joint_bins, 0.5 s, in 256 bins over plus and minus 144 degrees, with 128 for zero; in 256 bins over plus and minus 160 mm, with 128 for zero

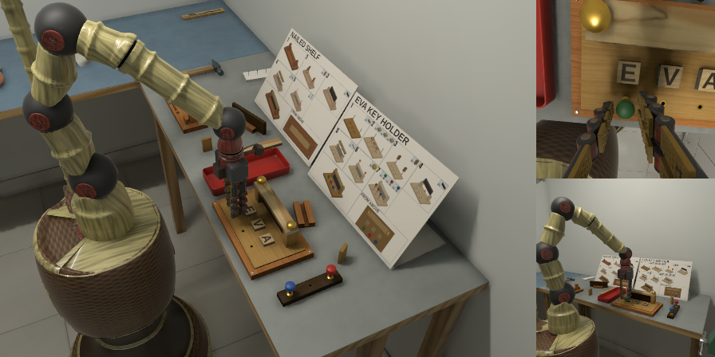R joints 28 -15 29 116 0 50 143, 365 -179 72, 0 0 -100, 14 -99 0, 33. Torso joints 98. Base. Camera 44 -1112 1073, 30 67 -68, 91 -42 0

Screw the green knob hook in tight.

128 128 128 128 128 128 72 63 128 128 128 128
